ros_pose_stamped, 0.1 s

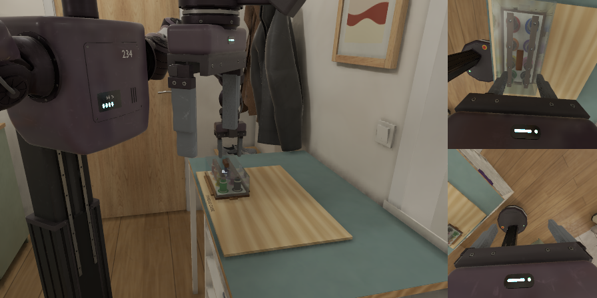R 464 -212 451, 0 0 -100, 0 -100 0, 110. L 214 469 150, 0 0 -100, 81 59 0, 62. Base. Camera 623 -545 559, -37 87 -34, 92 40 1
right_pose: {position: {x: 0.4643, y: -0.2123, z: 0.4510}, orientation: {x: -1.000, y: 0.000, z: 0.000, w: 0.000}}
right_gripper: {position: 0.1100}
left_pose: {position: {x: 0.2138, y: 0.4693, z: 0.1501}, orientation: {x: 0.452, y: 0.892, z: 0.001, w: 0.001}}
left_gripper: {position: 0.0617}
base: {forward: 0.0000, left: 0.0000, turn_left: 0.000}

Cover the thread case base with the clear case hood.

right_pose: {position: {x: 0.4657, y: -0.2118, z: 0.4505}, orientation: {x: -1.000, y: 0.000, z: 0.000, w: 0.001}}
left_pose: {position: {x: 0.2553, y: 0.4459, z: 0.1641}, orientation: {x: 0.452, y: 0.892, z: 0.000, w: 0.000}}
left_gripper: {position: 0.1017}
